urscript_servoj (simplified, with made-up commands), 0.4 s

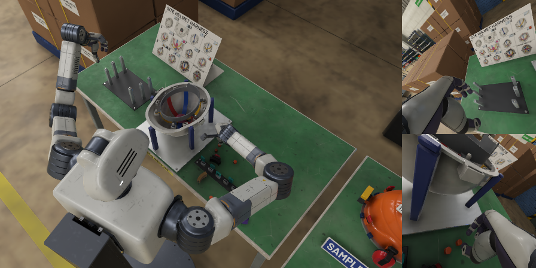R joints 73 27 -103 83 50 -35 43, 614 -48 816, 1 1 -100, 83 56 2, 8, tips 15 30 123, 16 64 124, 7 43 73, -10 40 65, -21 39 59. L joints 47 46 3 80 35 -95 2, 600 551 1094, 0 0 -100, -96 -26 0, 55, tips 15 -12 125, 24 -82 126, 6 -82 125, -10 -40 66, -22 -39 59. Torso joints 728. Base. Camera -177 -377 2113, 50 27 -83, 47 -88 0
right: servoj([1.2768, 0.4794, -1.8013, 1.4406, 0.8712, -0.6180, 0.7561])
right: rq_move(233)
right: set_thumb([0.015, 0.030, 0.123])
right: set_index([0.016, 0.064, 0.124])
right: set_middle([0.007, 0.043, 0.073])
right: set_ring([-0.010, 0.040, 0.065])
right: set_little([-0.021, 0.039, 0.059])
left: servoj([0.8276, 0.8054, 0.0611, 1.4035, 0.6139, -1.6650, 0.0309])
left: rq_move(109)
left: set_thumb([0.015, -0.012, 0.125])
left: set_index([0.024, -0.082, 0.126])
left: set_middle([0.006, -0.082, 0.125])
left: set_ring([-0.010, -0.040, 0.066])
left: set_little([-0.022, -0.039, 0.059])
set_torso([0.728])
set_base([0.000, 0.000, 0.0000])

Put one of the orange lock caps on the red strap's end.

right: servoj([1.2402, 0.4456, -1.7995, 1.3958, 0.8144, -0.6452, 0.8351])
right: rq_move(213)
right: set_thumb([0.015, 0.025, 0.124])
right: set_index([0.015, 0.069, 0.125])
right: set_middle([0.007, 0.043, 0.075])
right: set_ring([-0.010, 0.040, 0.066])
right: set_little([-0.021, 0.039, 0.060])
left: servoj([0.8253, 0.8048, 0.0623, 1.4032, 0.6142, -1.6628, 0.0307])
left: rq_move(108)
left: set_thumb([0.015, -0.011, 0.125])
set_torso([0.729])
set_base([0.000, 0.000, -0.0001])
